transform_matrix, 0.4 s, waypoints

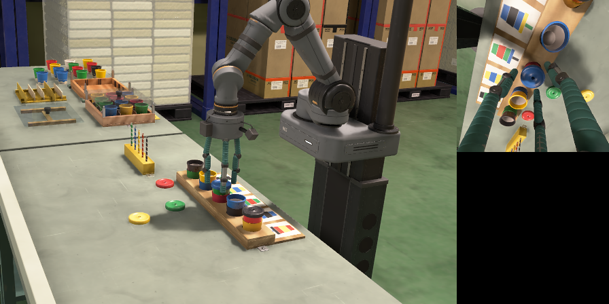R 437 110 82, 0 1 -100, 34 94 1, 69. Base. Camera 1111 1427 706, -44 -83 -34, -89 44 6
matrix: -0.940 0.340 0.003 0.437 0.340 0.940 0.011 0.110 0.001 0.011 -1.000 0.082; gripper: 0.069
base: 0.000 0.000 0.000

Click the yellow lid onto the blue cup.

matrix: -0.940 0.340 0.003 0.442 0.340 0.940 0.009 0.109 0.000 0.010 -1.000 0.106
